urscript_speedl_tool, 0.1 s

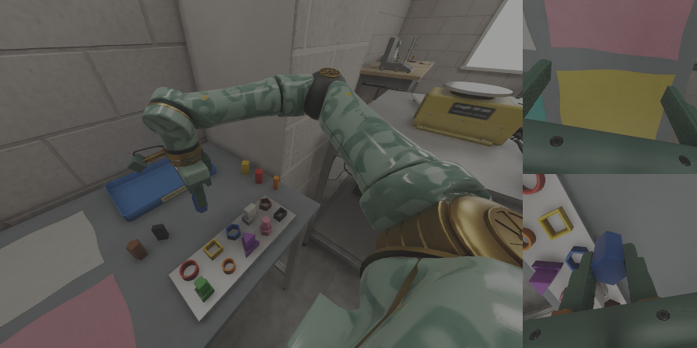R -155 324 299, 0 100 0, -60 0 80, 27. L -443 280 -58, 1 100 -1, 61 -1 -79, 110. Base. Camera 460, 0 63 77, 100 0 0

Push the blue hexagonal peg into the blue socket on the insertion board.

speedl(in_tool([-0.099, -0.154, 0.009, -0.01, -0.02, -0.43]), a=5) # right
rq_move(255) # right
speedl(in_tool([0.000, 0.000, 0.000, 0.00, 0.00, 0.00]), a=5) # left
rq_move(0) # left
set_base([0.000, 0.000, 0.00])
